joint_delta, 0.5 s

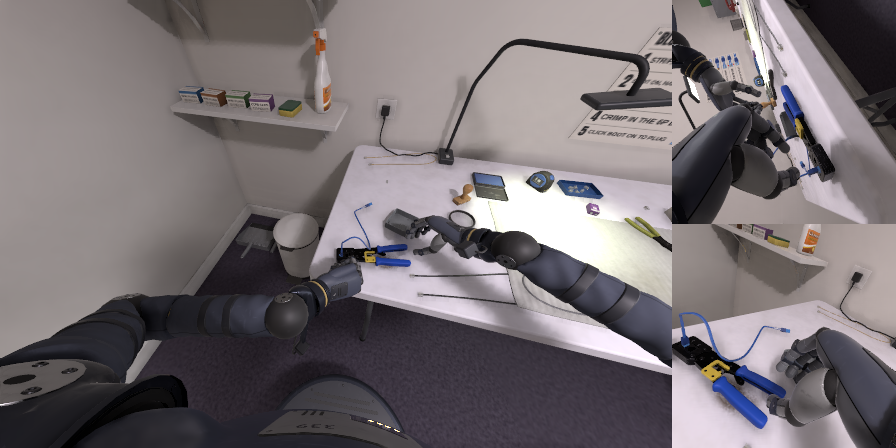R joints 46 62 -64 115 60 -30 35, 514 -142 825, 7 46 -89, 89 38 27, 30, tips 15 24 124, 21 69 125, 4 69 125, -12 70 122, -28 72 109. L joints 30 40 -76 136 -15 -62 -11, 422 36 807, 86 13 -50, -13 99 3, 10, tips 15 -29 124, 15 -64 125, 7 -44 74, -10 -40 66, -21 -39 59. Torso joints 605. Base. Head 9 49. Camera 127 12 1314, 65 10 -75, 15 -99 0

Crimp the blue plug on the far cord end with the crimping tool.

R442527524525460482637500t500500500i500499500m500500500l500500500 L500500500500500500500499t500500500i500501500m500500500r500499499l500500500 B500500500 E500500
